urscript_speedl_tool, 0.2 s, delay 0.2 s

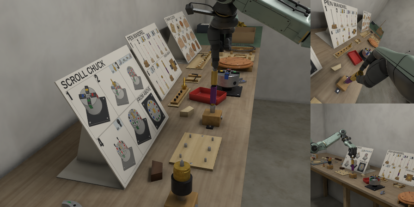R 189 246 947, 0 100 1, 18 -1 98, 9, tips 19 35 149, 22 72 150, 8 54 83, -13 50 75. Base. Camera 468, -1 38 92, 100 2 0

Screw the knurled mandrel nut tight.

speedl(in_tool([0.000, 0.000, 0.000, 0.00, 0.00, 0.00]), a=5)
rq_move(221)
set_thumb([-0.024, -0.002, 0.001])
set_index([0.028, 0.002, 0.000])
set_middle([0.000, 0.000, 0.000])
set_ring([0.000, 0.000, 0.000])
set_base([0.000, 0.000, 0.00])
